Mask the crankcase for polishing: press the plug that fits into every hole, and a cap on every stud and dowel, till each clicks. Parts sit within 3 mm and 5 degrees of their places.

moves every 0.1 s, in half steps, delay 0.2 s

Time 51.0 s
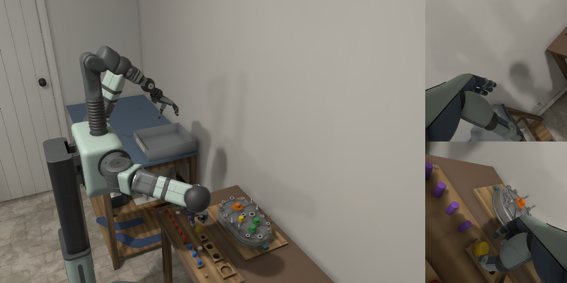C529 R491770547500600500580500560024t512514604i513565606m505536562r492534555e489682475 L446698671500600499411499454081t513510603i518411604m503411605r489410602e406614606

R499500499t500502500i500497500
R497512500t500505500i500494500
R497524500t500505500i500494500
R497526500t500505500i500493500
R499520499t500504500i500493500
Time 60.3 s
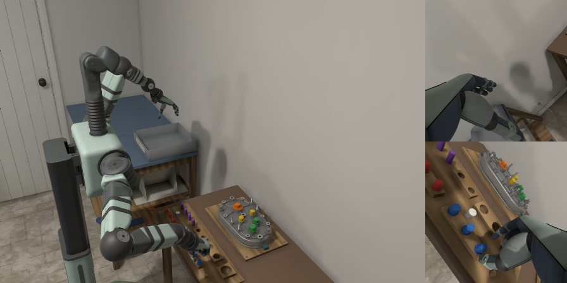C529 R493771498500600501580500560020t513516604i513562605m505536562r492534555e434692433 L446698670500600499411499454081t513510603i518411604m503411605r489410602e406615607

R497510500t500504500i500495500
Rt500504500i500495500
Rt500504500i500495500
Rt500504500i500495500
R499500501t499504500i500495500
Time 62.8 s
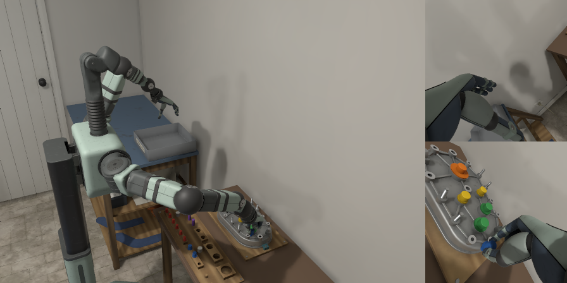C529 R549757524499600500569500572004t513527604i513550605m505538553r492535547e484675466 L446698671500600499411499454081t513510603i518411604m503411605r489410602e405614606

R507510504501500499500e507516513
R497508500e503514503
hold
hold
hold
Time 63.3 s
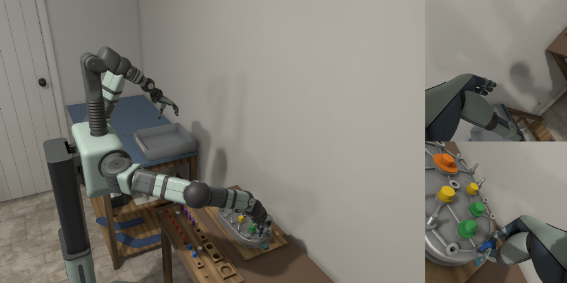C529 R556760527500600500568500573005t513527604i513550605m505538553r492535547e489678474 L446698670500600499411499454081t513510603i518411604m503411605r489410602e405614606

R496500498502500496500
R496502496504500493500
R494508494503500494500
R496512498
R496510501
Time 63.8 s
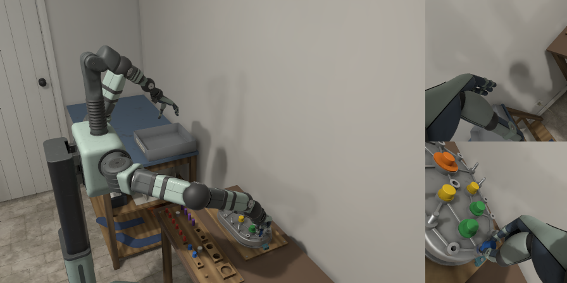C529 R556761527502600501568498573005t513527604i513550605m505538553r492535547e488678473 L446698671500600499411499454081t513510603i518411604m503411605r489410602e406614606

R499504501
hold
hold
R496506501t501513496i502487495r500501499
R497516500t501514496
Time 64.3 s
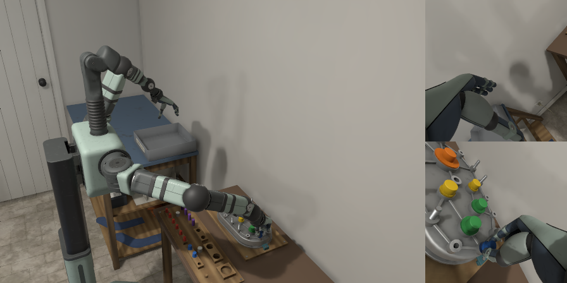C529 R556763527503600502568497573005t513527604i513550605m505538553r492535547e488679473 L446698671500600499411499454081t513510603i518411604m503411605r489410602e406614606

R496524498i502486495
R494526497
R494536494
R493544493
R493544493
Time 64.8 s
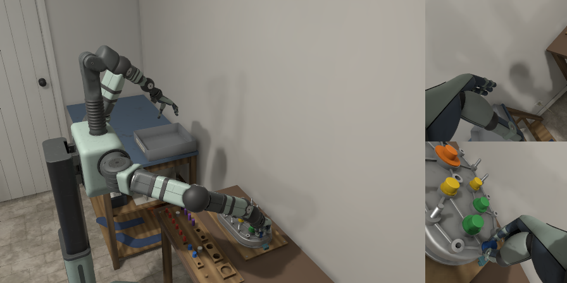C529 R556765527504600503568495573004t513527604i513549605m505538553r492536546e489681474 L445698670500600499411500454081t513510603i518411604m503411605r489410602e406614606

R495540491
R496522496
R497504497
R497498497
R496496498
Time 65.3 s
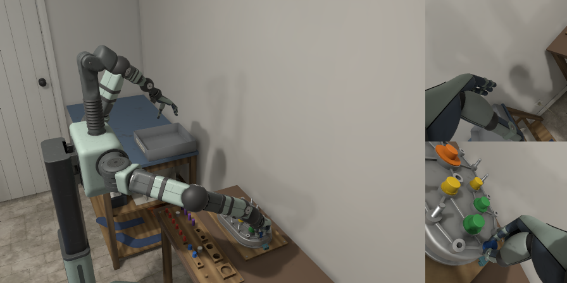C529 R556765527505600503568495573004t512527604i513549605m505538553r492536546e489681474 L445698671500600499411500454081t513510603i518411604m503411605r489410602e406614607

hold
R496496498
hold
hold
hold
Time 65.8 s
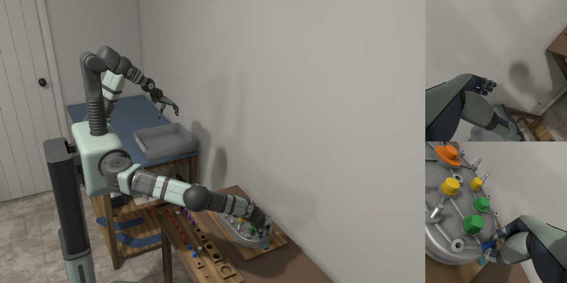C529 R556764527503600502568497573004t513527605i513549605m505538553r492536546e489680474 L446698670500600499411499454081t513510603i518411604m503411605r489410602e406614606

hold
R496496498
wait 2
R496498498t500510497i502489496
Rt500504499i501496499
Rt500499500i500501500
hold
Rt500499500
R497496500t500499500i500500499
R497484500t500497500i499502499
R496468498t500493500i499507499m500499502r500499503
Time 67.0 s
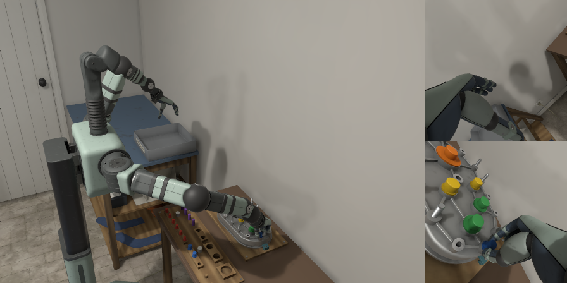C529 R556764526503600502568496573007t513526605i513553606m505538553r492536546e488680473 L446698670500600499411499454081t513510603i518411604m503411605r489410602e405614606

R487458498500498500500t500491500i500511500m500498504r500498505
R470456495500496500500i500508500m500499507r500498506
R448452489500496500500i500504500m500499506r500498505
R427452481500494500500m500500505r500499504e459484437
R409468477499492501500i500499500e452500432
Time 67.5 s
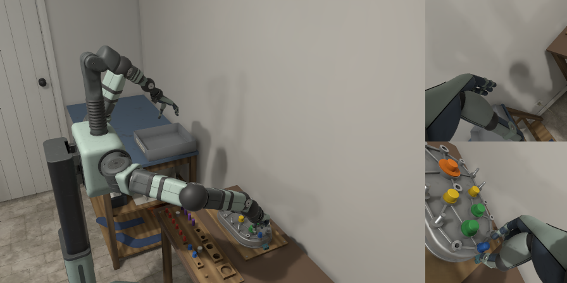C529 R554757526503600502567497574019t513518605i513562605m505536557r492535551e486676469 L446698670500600499411499454081t513510603i518411604m503411605r489410602e406614606

R397490474499492501500r500500502e446514432
R394504474500494503500e442526434
R394516474500494503500
R397524474499492501500
R396528475499492501500
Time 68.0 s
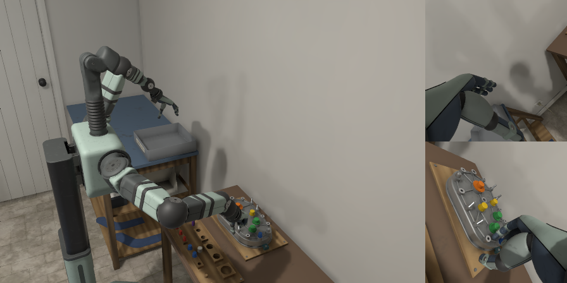C529 R528752519502600501563498578020t513516605i513562605m505536562r492533555e472677451 L446698670500600499411499454081t513510603i518411604m503411605r489410602e405614606

R397532474499492501500
R397538474500494503500
R404544475500494503500
R411548477499494501500
R430544482499494501500
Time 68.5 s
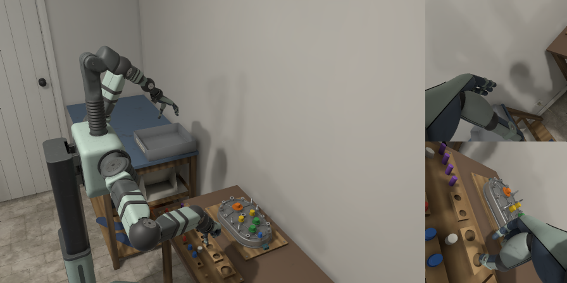C529 R501761512501600501558499582020t513516605i513562605m505536562r492534555e453687438 L446698670500600499411499454081t513510603i518411604m503411605r489410602e406614606

R449536488
R473520495500498500500
hold
hold
hold
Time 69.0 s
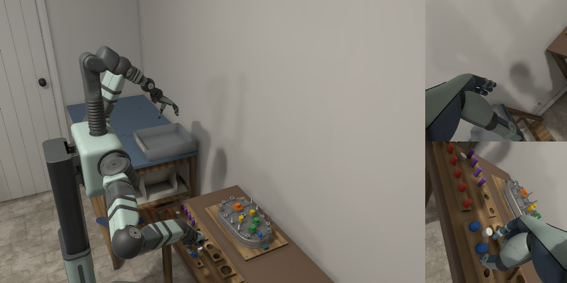C529 R488770508500600500555500584020t513516605i513562605m505536562r492534555e442691434 L446698670500600499411499454081t513510603i518411604m503411605r489410602e406615607

hold
hold
hold
R499500501
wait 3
R497512500t500502500i500499500
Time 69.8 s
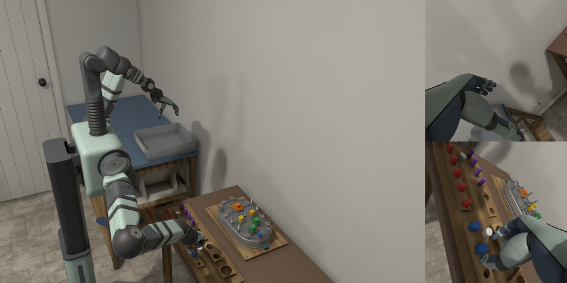C529 R488770509500600500555500584020t513516605i513562605m505536562r492534555e442691434 L446698670500600499411499454081t513510603i518411604m503411605r489410602e406614607

R497526500t500505500i500496500
R497528500t500505500
R499520501t500505500i500496500
R499510501t500505500i500495500
Rt500505500
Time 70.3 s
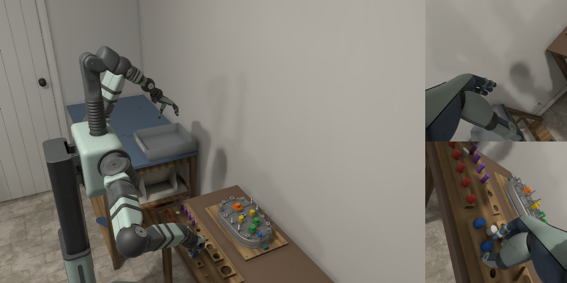C529 R488775508500600500554500584014t513520605i513559605m505536562r492534555e445690435 L446698670500600499411499454081t513510603i518411604m503411605r489410602e406614607

R496500501t500504500i500495500
Rt500505500i500495500
Rt500505500i501495500
Rt500505500i501495500
Rt500503499i501496499
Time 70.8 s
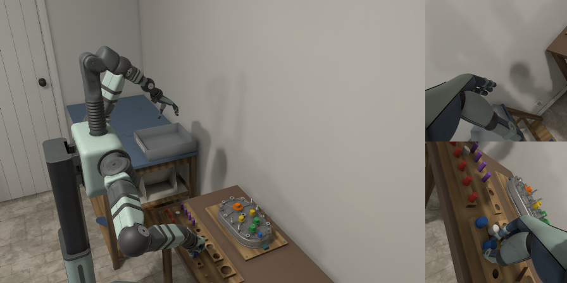C529 R488776509500600500554500584005t513527605i513553606m505536562r492534555e446690435 L446698670500600499411499454081t513510603i518411604m503411605r489410602e406614607

R497496500t501508497i501492497m500500499r500501498
R497478500t501511496i502489496m500500497r500500497
R500460503i501490496
R511454514500502500500t501512496i502489496m500500497r500500498
R525460529500506500500m500500497r500500498
R546456548500508500500r500500498
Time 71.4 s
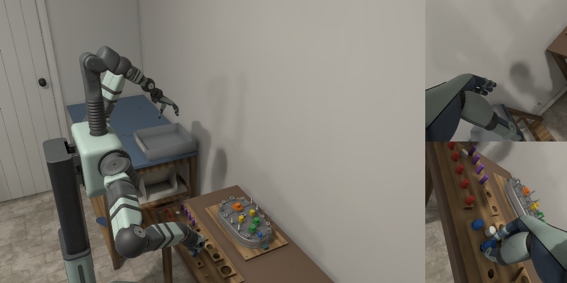C529 R488772509500600500555500584003t513528604i514551605m506536559r492534553e443691435 L446698670500600499411499454081t513510603i518411604m503411605r489410602e406614607

R562450562500512500500
R569452572500514500500m500500497r500500498
R570458576499514499500
R572462578499514499500
R573466577500514500500m500501498r500501498
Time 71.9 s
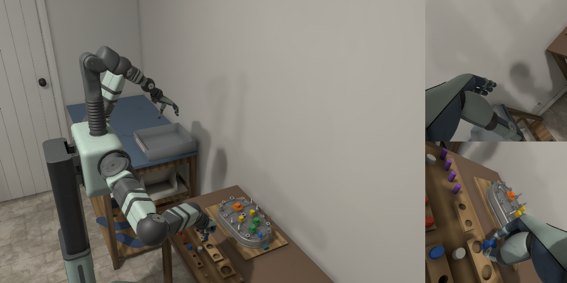C529 R501761521500600500561500579003t513528604i514551605m506536556r492534550e461683442 L446698670500600499411499454081t513510603i518411604m503411605r489410602e406615607

R575470578500514500500
R576474579500514500500
R576482582500514500500
R575490581501514499500t502511496r500501499
R570506576500514497500e539506598
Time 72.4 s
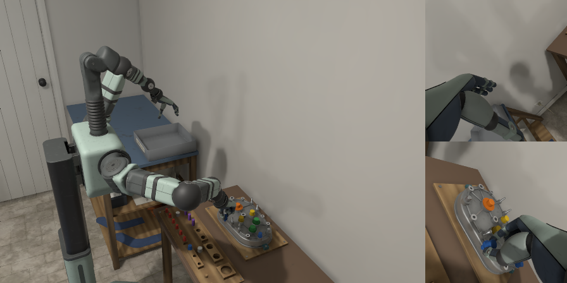C529 R522752542500600500571500571004t513528604i514551605m506537553r492535548e484670466 L446698670500600499411499454081t513510603i518411604m503411605r489410602e406614606

R564524566499512499500
R548532551500510500500
R532530533501508499500
R514526514
R503518503
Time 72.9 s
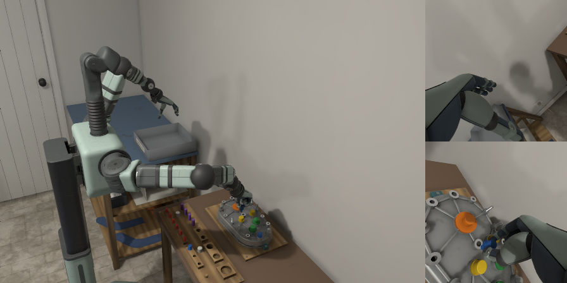C529 R540756560499600500578501562004t513528604i514551605m506537553r492536547e493671490 L446698671500600499411499454081t513510603i518411604m503411605r489410602e405615606

hold
hold
hold
R496502496502500496500
R493504493503500492500
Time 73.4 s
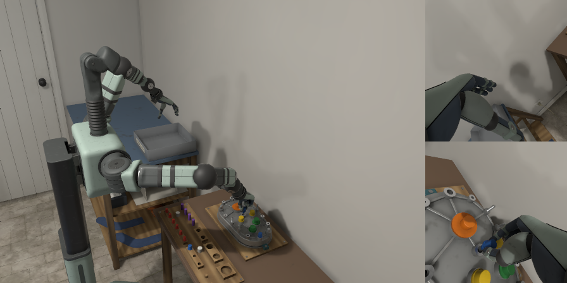C529 R542760562500600500579500561004t513528604i514551605m506537553r492536547e494673494 L446698670500600499411499454081t513510603i518411604m503411605r489410602e405615606

R494506494
R496504498502500496500
R497508500
R497512500
hold
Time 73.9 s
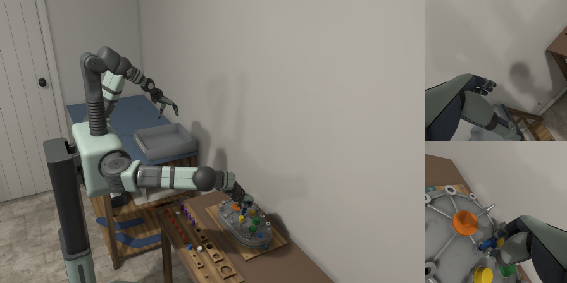C529 R541761562504600502579496561004t513528604i514551605m506537553r492536547e494674492 L446698670500600499411499454081t513510603i518411604m503411605r489410602e405615606

hold
hold
Rt503511497r500501500
hold
R497504500t503513496i501487496
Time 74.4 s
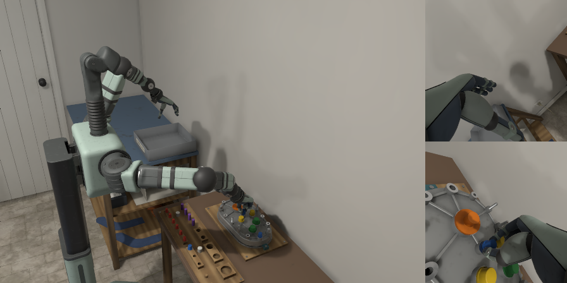C529 R541763562505600502579495561004t513528604i514551605m506537553r492536547e494675493 L446698671500600499411499454081t513510603i518411604m503411605r489410602e405615606

R497512500t501514496
R499518499
R497522497
R496528496
R494536494
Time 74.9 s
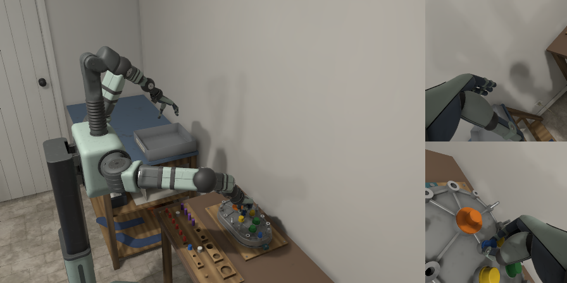C529 R541765562505600502579495561003t515528604i513551605m506537553r492537547e494676493 L446698671500600499411499454081t513510603i518411604m503411605r489410602e405615606

R494540494497500503500t499514495i502487495
hold
R496528496
R497510497
R499498499
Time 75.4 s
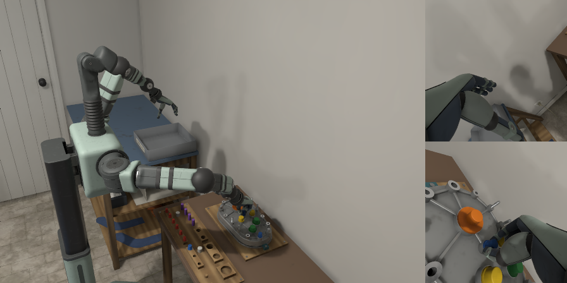C529 R541765562506600503580494560003t514529604i513551605m506537553r492537547e495678494 L445698670500600499411500454081t513510603i518411604m503411605r489410602e406615607

R499494499
R499492499
hold
hold
hold
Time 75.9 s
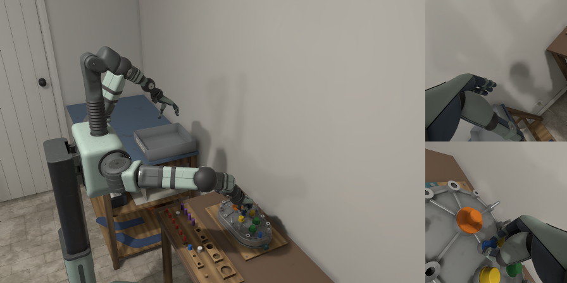C529 R541765562504600501580496560004t514528604i513551605m506537553r492537547e494676494 L446698671500600499411499454081t513510603i518411604m503411605r489410602e405615606

hold
R497496500t500507498i501493498
R497498500t500501500i500500501
Rt500499500i500501500
hold
R499498499t500499500i500500499
R497496500i500501500
R497482500t500495500i500505500e499496496
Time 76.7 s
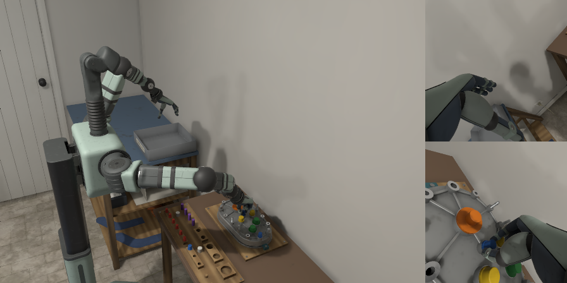C529 R541764562504600502580496560006t514526604i513553605m506537553r492537547e494676493 L446698671500600499411499454081t513510603i518411604m503411605r489410602e405615606

R496468498t499491500i500509500m500498503r500499504e499490493
R492456494500496500500m500498506e496480484
R483446488500492500500m500499506r500499504e492470474
R468432478499488501500m500500505r500499504e485464456
R450424465499484501500m500501504r500499504e477460439
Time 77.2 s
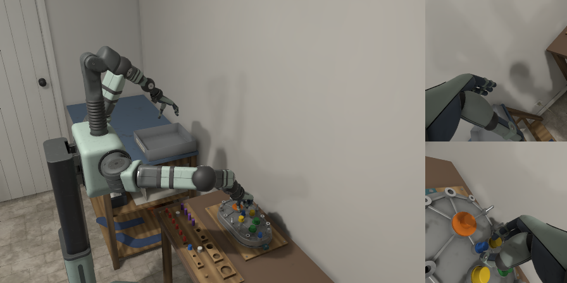C529 R540757561504600502578496562018t513518605i513561605m506535557r492536550e494673491 L446698671500600499411499454081t513510603i518411604m503411605r489410602e405614606

R433432450499482501500r500499503e468466423
R421450440499482501500m500501502r500499502e461482413
R411470436500482503500
R408486433500482503500
R407504431499482501500
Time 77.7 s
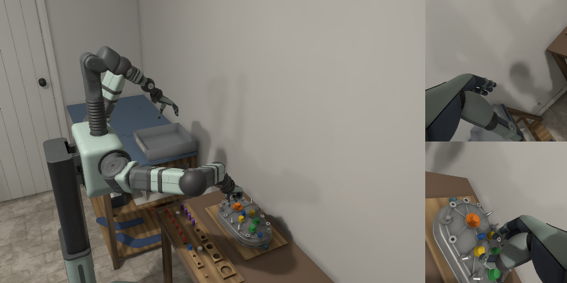C529 R525742550504600501569496573020t513517605i513562605m506536562r492534555e486665473 L446698671500600499411499454081t513510603i518411604m503411605r489410602e405615606

R408516433499482501500
R408526436499482501500
R412536437497482503500
R416550442498482504500
R425562447500482503500
